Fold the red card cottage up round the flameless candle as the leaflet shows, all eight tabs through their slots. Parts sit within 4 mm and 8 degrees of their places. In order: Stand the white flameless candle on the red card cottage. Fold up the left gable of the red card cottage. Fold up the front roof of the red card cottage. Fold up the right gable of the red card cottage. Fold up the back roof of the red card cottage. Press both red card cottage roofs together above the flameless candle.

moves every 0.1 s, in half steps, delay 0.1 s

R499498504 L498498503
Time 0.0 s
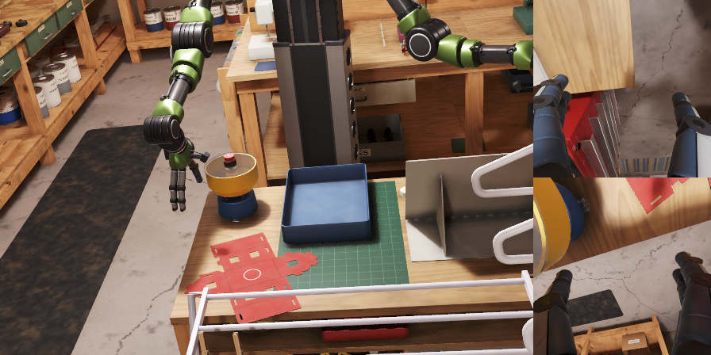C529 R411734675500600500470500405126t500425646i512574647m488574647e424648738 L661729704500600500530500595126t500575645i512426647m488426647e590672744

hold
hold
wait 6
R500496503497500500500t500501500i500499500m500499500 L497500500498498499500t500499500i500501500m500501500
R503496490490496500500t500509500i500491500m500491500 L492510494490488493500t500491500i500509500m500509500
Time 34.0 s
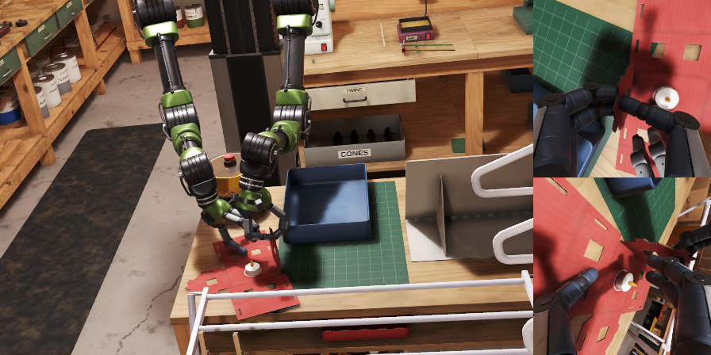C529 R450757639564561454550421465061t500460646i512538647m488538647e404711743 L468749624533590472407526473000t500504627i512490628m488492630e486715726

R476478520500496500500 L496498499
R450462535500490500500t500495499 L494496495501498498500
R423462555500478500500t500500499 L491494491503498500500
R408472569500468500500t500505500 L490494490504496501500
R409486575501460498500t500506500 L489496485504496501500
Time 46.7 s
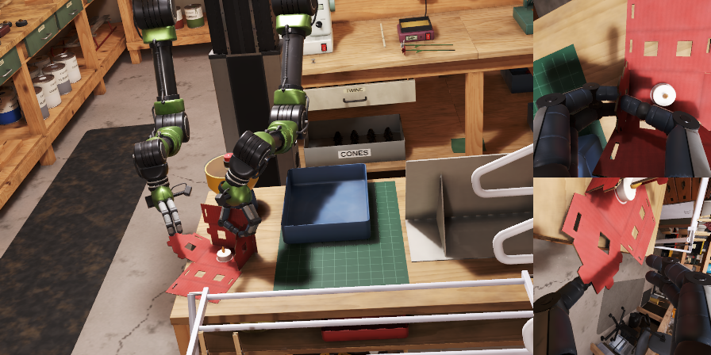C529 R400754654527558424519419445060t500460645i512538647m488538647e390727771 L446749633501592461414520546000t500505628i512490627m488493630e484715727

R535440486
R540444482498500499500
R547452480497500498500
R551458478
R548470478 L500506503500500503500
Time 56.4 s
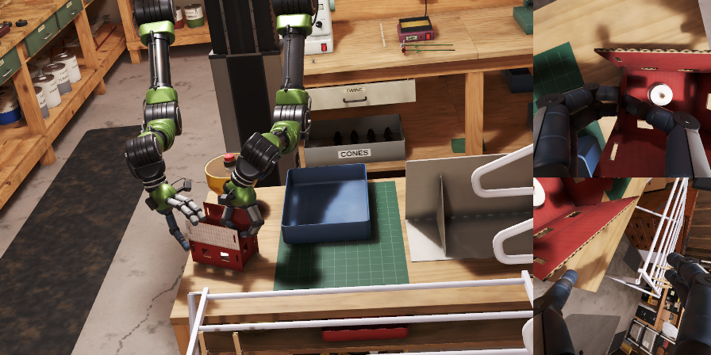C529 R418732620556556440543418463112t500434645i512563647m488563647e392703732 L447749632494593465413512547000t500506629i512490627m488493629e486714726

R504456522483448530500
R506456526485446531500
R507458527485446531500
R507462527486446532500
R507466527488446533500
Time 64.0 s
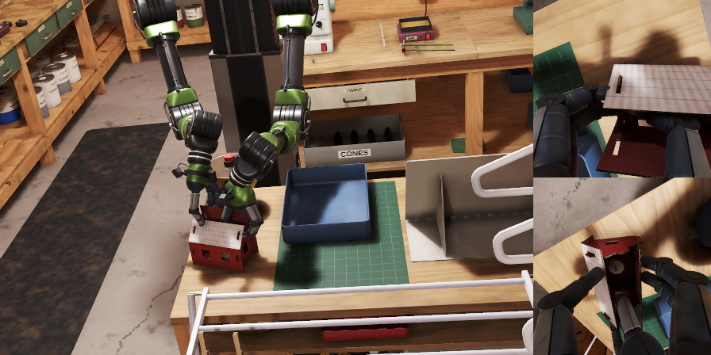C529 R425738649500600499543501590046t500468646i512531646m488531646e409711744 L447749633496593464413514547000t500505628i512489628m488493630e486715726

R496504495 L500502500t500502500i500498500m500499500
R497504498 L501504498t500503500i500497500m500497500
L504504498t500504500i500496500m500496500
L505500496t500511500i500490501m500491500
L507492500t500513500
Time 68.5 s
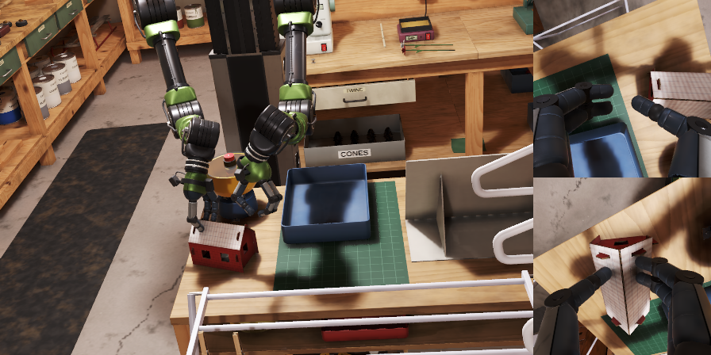C529 R423742644500600500543500590029t500478644i512525646m488525645e408709741 L460730625496593464413514547020t500519629i512482630m488482631e490708716

hold
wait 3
L498500499
L497500498
hold
hold
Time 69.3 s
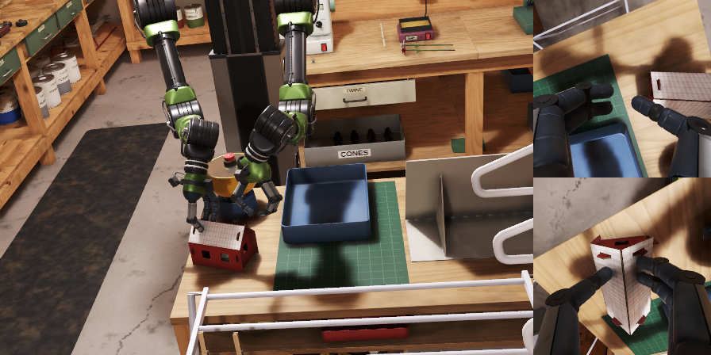C529 R423742644500600500543500590029t500479644i512526646m488526645e408709740 L460730625496593464413514547020t500519629i512482630m488482631e490707716

hold
R498504503
R499496504t500498500i500499500m500499500
R499476504t500493501i500502501m500502501
R498452506t500490501i500505501m500505501
R492424521t500491501
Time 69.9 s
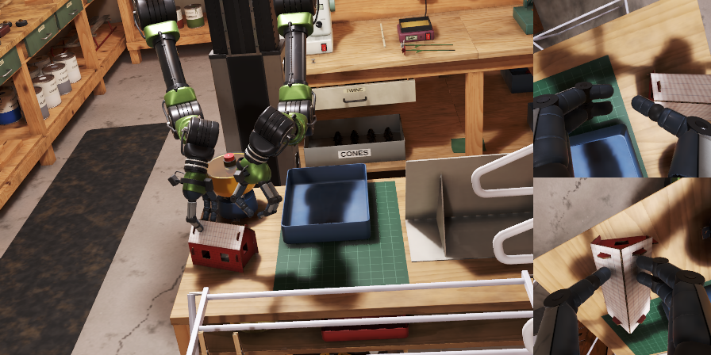C529 R423740644500600500543500590034t500475645i512526646m488526646e408709740 L460730624496593464413514547020t500519629i512482630m488482631e489707716

R483406540
R474402560
R468410568
R474438553501500498500
hold
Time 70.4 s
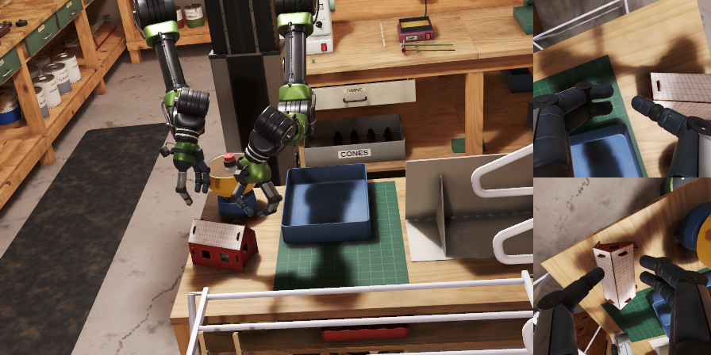C529 R419722653500600499543501590044t500468645i512530647m488530646e407710741 L460730625496593464413514547020t500519629i512482630m488482631e489707716

R493490513
hold
hold
hold
hold
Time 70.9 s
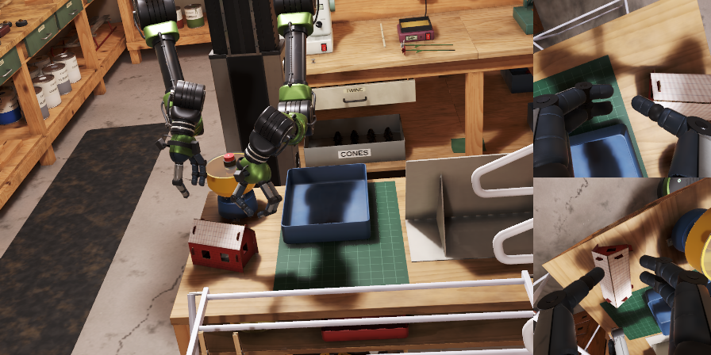C529 R418720655501600500543500590044t500468645i512530647m488530646e406710742 L460730624496593464413514547020t500519629i512482630m488482631e489707716

hold
R499498502
hold
hold
hold
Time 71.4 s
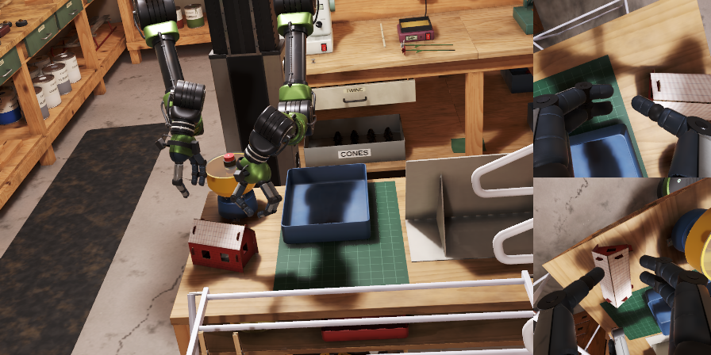C529 R418719655501600500543500590044t500468645i512530647m488530646e406710742 L460730625496593464413514547020t500519629i512482630m488482631e489707716

done
